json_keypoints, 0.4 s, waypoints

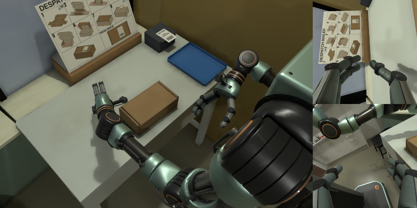R 289 -31 178, -10 90 -42, 91 -9 -41, 105, tips 0 -61 145, 12 61 146, -12 61 147. L 667 145 133, 82 -45 -36, -36 8 -93, 20, tips 0 19 145, 12 -18 146, -12 -18 146. Base. Camera 72 476 926, 41 -44 -80, -71 -70 3
{"right": {"points": [300.8, -138.8, 228.4, 232.2, -24.8, 203.4, 345.9, -36.2, 152.4], "thumb": [0.0, -61.4, 145.2], "index": [11.5, 60.9, 146.4], "middle": [-11.5, 60.7, 146.6]}, "left": {"points": [568.8, 198.5, 176.5, 660.0, 146.6, 115.0, 674.3, 143.3, 151.7], "thumb": [0.0, 19.1, 145.3], "index": [11.5, -17.5, 146.3], "middle": [-11.5, -17.5, 146.2]}, "base": [0.0, 0.0, 0.000]}

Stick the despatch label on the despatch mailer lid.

{"right": {"points": [300.9, -138.9, 228.1, 232.1, -25.0, 203.4, 345.7, -36.4, 151.9], "thumb": [0.0, -61.5, 145.2], "index": [11.5, 60.9, 146.7], "middle": [-11.5, 61.3, 146.5]}, "left": {"points": [586.3, 187.2, 173.5, 680.0, 137.3, 114.2, 691.9, 130.9, 151.6], "thumb": [0.0, 19.4, 145.4], "index": [11.5, -17.9, 146.4], "middle": [-11.5, -17.9, 146.3]}}
